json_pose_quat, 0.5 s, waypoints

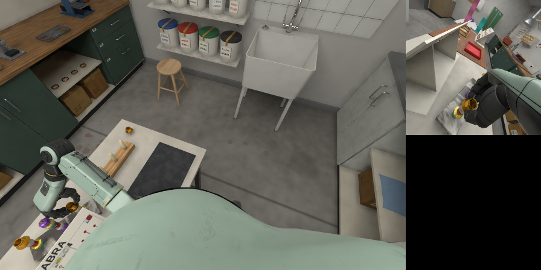R 423 413 146, 0 1 -100, -58 82 0, 30, tips 20 31 149, 31 79 150, 8 80 150, -13 48 79. Base. Camera 98 -23 878, 53 -18 -83, -32 -95 0
{"arm": {"position": [0.423, 0.413, 0.146], "rotation": [0.002, -0.303, 0.953, 0.003], "gripper": 0.030, "thumb": [0.020, 0.031, 0.149], "index": [0.031, 0.079, 0.150], "middle": [0.008, 0.080, 0.150], "ring": [-0.013, 0.048, 0.079]}, "base": [0.000, 0.000, 0.000]}

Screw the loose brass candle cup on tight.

{"arm": {"position": [0.423, 0.412, 0.147], "rotation": [0.000, -0.386, 0.922, 0.000], "gripper": 0.008, "thumb": [0.020, 0.040, 0.147], "index": [0.030, 0.073, 0.150], "middle": [0.008, 0.075, 0.149], "ring": [-0.013, 0.049, 0.077]}}
